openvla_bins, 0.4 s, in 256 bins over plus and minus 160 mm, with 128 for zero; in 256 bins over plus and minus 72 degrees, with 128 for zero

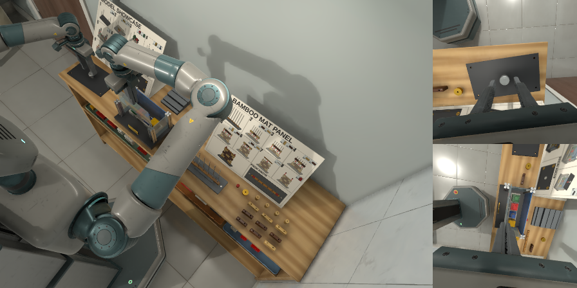R -315 -168 1054, -8 43 90, 63 -67 38, 2. L -609 -359 1332, -9 45 89, -81 -55 19, 50. Base. Camera 1141, 9 -44 -89

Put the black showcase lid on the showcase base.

127 129 129 128 128 128 0 128 128 128 128 128 128 99 128 128 128
